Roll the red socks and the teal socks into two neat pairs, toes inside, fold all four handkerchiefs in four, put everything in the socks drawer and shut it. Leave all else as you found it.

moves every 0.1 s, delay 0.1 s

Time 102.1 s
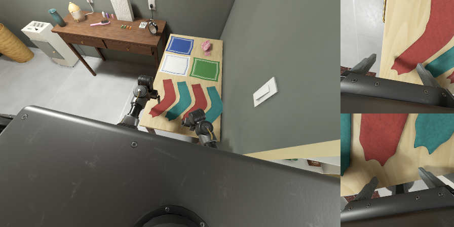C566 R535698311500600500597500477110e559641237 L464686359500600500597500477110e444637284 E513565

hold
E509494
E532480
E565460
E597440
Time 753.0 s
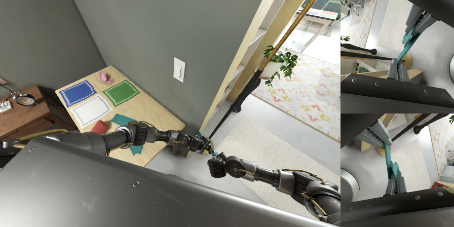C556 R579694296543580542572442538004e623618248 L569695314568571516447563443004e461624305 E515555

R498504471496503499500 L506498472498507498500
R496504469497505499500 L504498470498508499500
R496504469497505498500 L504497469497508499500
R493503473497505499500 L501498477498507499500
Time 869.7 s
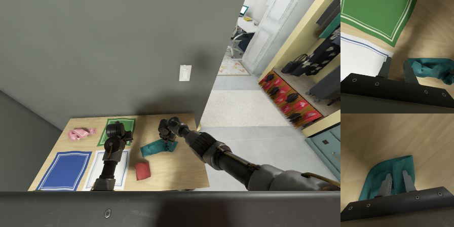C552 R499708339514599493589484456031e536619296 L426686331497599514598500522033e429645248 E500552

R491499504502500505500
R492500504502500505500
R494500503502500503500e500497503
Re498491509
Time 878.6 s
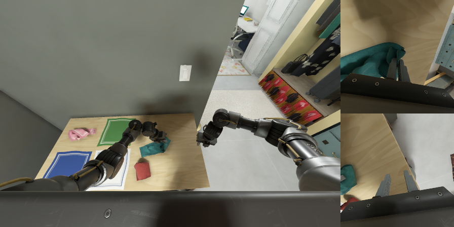C552 R552686325493600502597507479037e611600302 L490703339551586500586449491007e429634282 E500552

L490506500498493489500
L490506500499494489500
L490506500499493489500
L490506500498493490512
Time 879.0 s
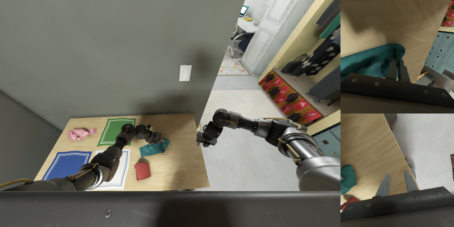C552 R552686325493600502597507479037e611600302 L485705339564576503576436501007e425635279 E500552

L491504499498496497500
L492501499499498505520
L493498499499500512500
L492498499499500515500
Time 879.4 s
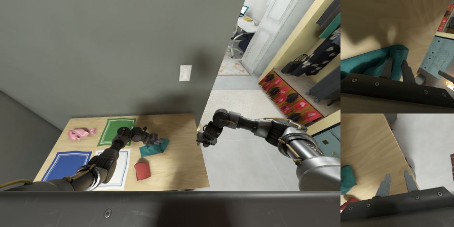C552 R552686325493600502598507479037e611600302 L482706339566575506574434506030e424636278 E500552

L491498500499500515500
L491500499499500514500
L491500499499500513500
L491500499499500513500
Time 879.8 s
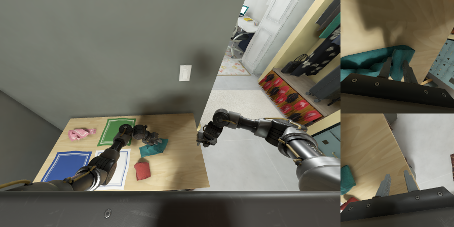C552 R552686325493600502598507479037e611600302 L478706338547588504588453507030e424636277 E500552

L491500500499500513500
L491499499499500513509
L491489498498500515500
L491478499498500517500
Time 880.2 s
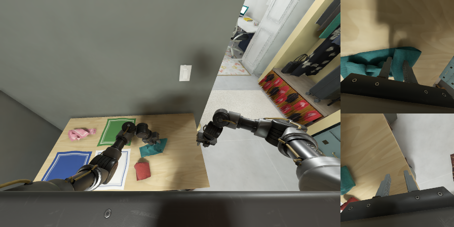C552 R552686325493600502598507479037e611600302 L474705338529596503595470508038e427635279 E500552

L493480501499500513500
L497490501
hold
hold
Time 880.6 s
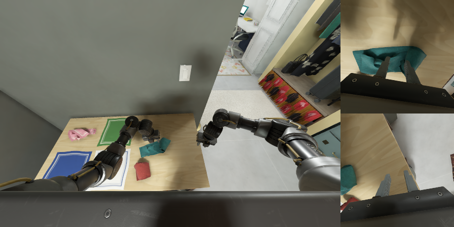C552 R552686325493600502597507479037e611600302 L471699338515599502598484508039e430634283 E500552

hold
hold
hold
hold
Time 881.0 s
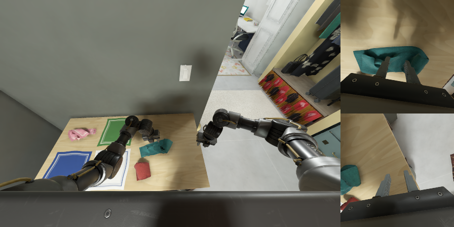C552 R552686325493600502598507479037e611600302 L472699338516599502598484508039e430634283 E500552

hold
hold
hold
hold
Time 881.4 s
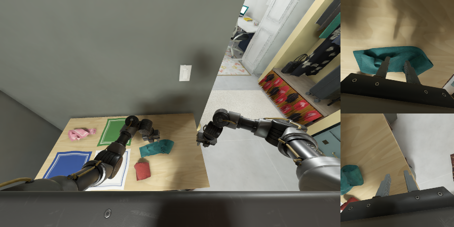C552 R552686325493600502598507479037e611600302 L472699338516599502598484508039e430634283 E500552

hold
hold
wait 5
L517499496501506504503
L533497493503512509505
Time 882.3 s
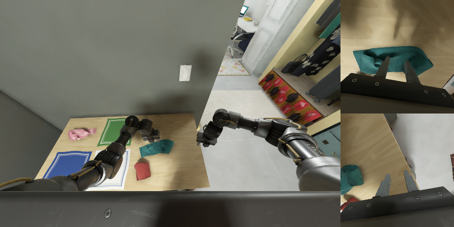C552 R552686325493600502598507479037e611600302 L472699338516599502598484508039e430634283 E500552

L542496492504514511500e534498501
L541496493504514511500e534499497
L532499495504513509500e524499498
L523502497504512508500
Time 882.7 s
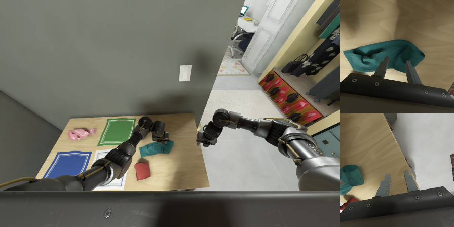C552 R552686325493600502597508479037e610601302 L488698335501600505599500487044e444633283 E500552

L517504499504511506500
L517504500504511506500
L517505499504511506500
L518507499504511506500
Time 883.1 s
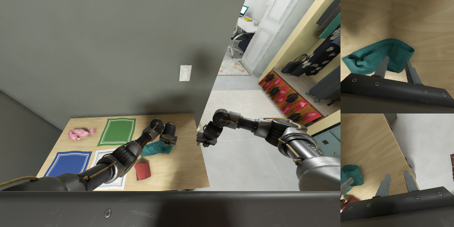C552 R552686325493600502598507479037e611600302 L497700334492599511595511471044e448630287 E500552

L512521499503507503500
L505533500
L498530500
L498517501
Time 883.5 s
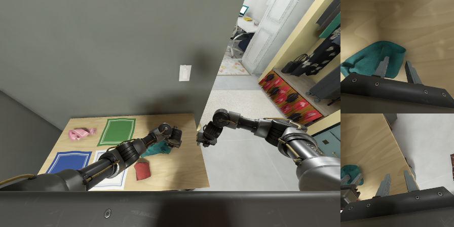C552 R552686325493600502597508479037e610600302 L500708334489598515592516464044e449628290 E500552

L500507500
L500503499500500500491
L497503500
L495503502500500499481
